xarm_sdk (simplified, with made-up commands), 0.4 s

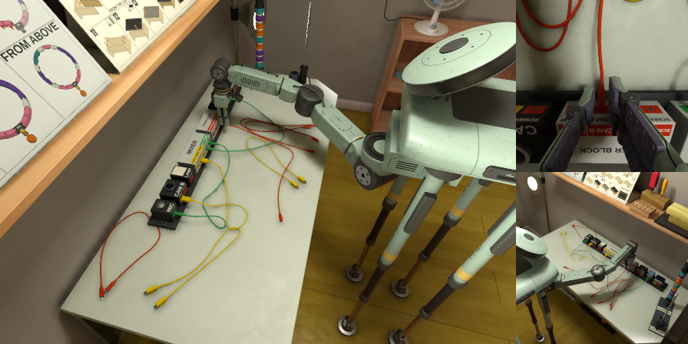R 865 -230 72, 2 0 -100, -8 100 0, 17. Base. Camera 363 824 984, 21 -64 -73, -95 -31 -1
arm.set_servo_cartesian([865.3, -230.2, 72.1, 179.9, 1.0, -175.4])
arm.set_gripper_position(117)
base.move(0.0, 0.0, 0.0)

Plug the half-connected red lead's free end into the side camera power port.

arm.set_servo_cartesian([797.6, -167.8, 113.8, 180.2, 0.7, -163.2])
arm.set_gripper_position(209)
